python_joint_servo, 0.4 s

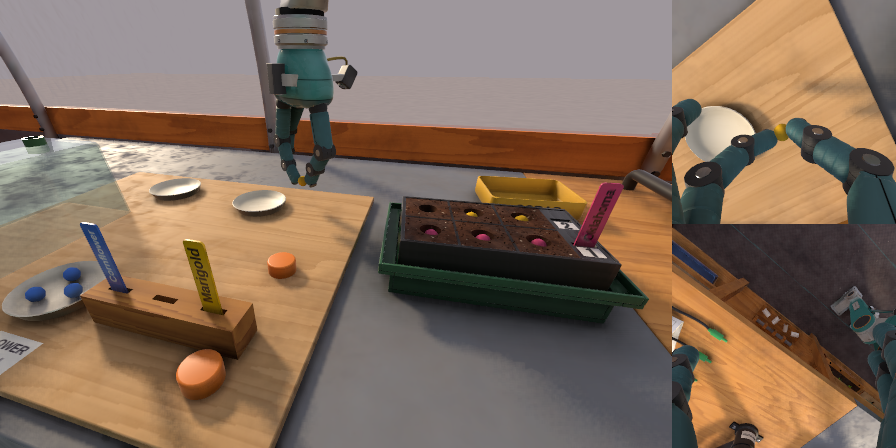R joints -49 68 86 126 -76 109 53, 166 -523 223, 0 0 -100, -71 70 0, 126, tips 0 -75 146, 12 74 147, -12 74 147. L joints 99 56 -82 86 -87 79 -73, 553 190 73, 0 1 -100, -55 -83 -1, 34, tips 0 10 145, 12 -69 147, -12 -12 147. Torso joints 442. Base. Head 18 29. Camera 191 28 208, 83 27 -48, 31 -95 0
right.servo_j([-0.863, 1.194, 1.499, 2.198, -1.331, 1.895, 0.919])
right.gripper.move(0.126)
right.move_thumb(0.000, -0.075, 0.146)
right.move_index(0.012, 0.074, 0.147)
right.move_middle(-0.012, 0.074, 0.147)
left.servo_j([1.724, 0.982, -1.435, 1.497, -1.514, 1.387, -1.274])
left.gripper.move(0.034)
left.move_thumb(0.000, 0.010, 0.145)
left.move_index(0.012, -0.069, 0.147)
left.move_middle(-0.012, -0.012, 0.147)
torso.move(0.442)
base.move(0.000, 0.000, 0.000)
head.move(0.318, 0.498)

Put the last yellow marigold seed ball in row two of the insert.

right.servo_j([-0.862, 1.193, 1.505, 2.197, -1.328, 1.897, 0.918])
left.servo_j([1.809, 0.828, -1.428, 1.510, -1.497, 1.428, -0.795])
left.gripper.move(0.019)
left.move_thumb(0.000, 0.007, 0.144)
left.move_index(0.012, -0.069, 0.146)
left.move_middle(-0.012, -0.007, 0.145)
torso.move(0.441)
head.move(0.316, 0.497)
